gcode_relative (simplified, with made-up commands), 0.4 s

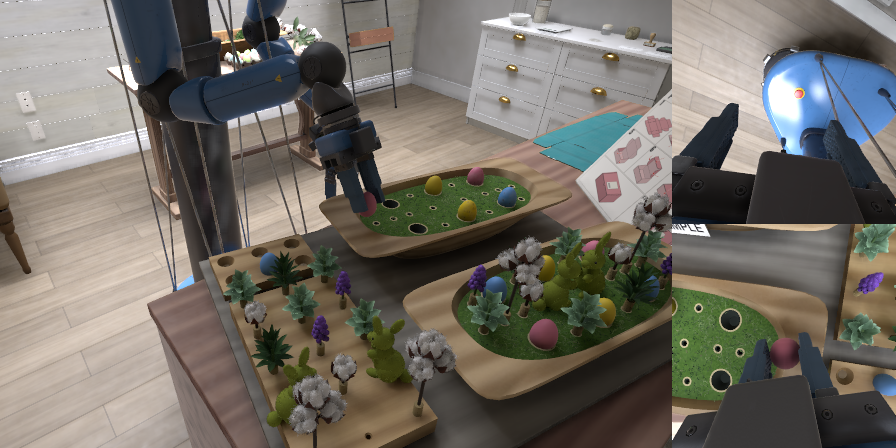R 498 -144 947, 50 -9 -86, -16 -99 1, 32. L 198 220 682, 0 0 -100, 0 -100 0, 94. Base. Camera 825 -700 1339, -47 68 -57, 81 59 2

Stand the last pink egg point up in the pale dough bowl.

T1 G91 G1 X41.9 Y41.1 Z-6.2 A0.1 B0.4 C-14.2 S29.4
